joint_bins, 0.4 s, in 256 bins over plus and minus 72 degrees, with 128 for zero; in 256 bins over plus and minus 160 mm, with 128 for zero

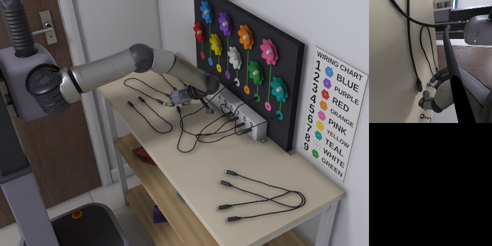R joints 105 7 1 56 -142 88 -14, 519 -81 26, 17 61 -77, -94 33 5, 13, tips 14 21 90, 14 57 91, 5 36 62, -8 34 55. Torso joints 724. Base. Camera -90 -1319 1013, 36 70 -62, 87 -49 -6

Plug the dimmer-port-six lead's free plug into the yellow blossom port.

122 125 123 122 133 130 124 43 128 128 128 128 128 128 128 128 128 128 128 128 128 128 128 128
